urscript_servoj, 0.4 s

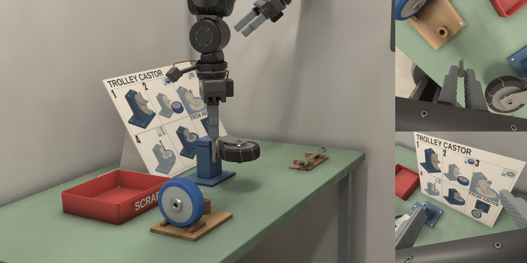R joints 122 -10 134 116 77 -25 -47, 604 -262 369, 66 40 -63, 54 -84 5, 110. L joints 102 17 -128 103 -55 4 25, 499 164 176, 0 0 -100, 52 -85 0, 12. Torso joints 871. Base. Camera -53 1321 472, 44 -87 -22, -89 -45 -4
servoj([2.1356, -0.1795, 2.3446, 2.0320, 1.3419, -0.4391, -0.8215]) # right
rq_move(0) # right
servoj([1.7774, 0.2976, -2.2253, 1.8038, -0.9526, 0.0683, 0.4359]) # left
rq_move(228) # left
set_torso([0.871])
set_base([0.000, 0.000, 0.0000])

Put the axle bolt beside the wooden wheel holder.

servoj([2.1405, -0.1787, 2.3422, 2.0328, 1.3428, -0.4339, -0.8203]) # right
servoj([1.6502, 0.4508, -2.1815, 1.7752, -0.9938, -0.0378, -0.4623]) # left
rq_move(255) # left
set_torso([0.869])
set_base([0.000, 0.000, 0.0001])
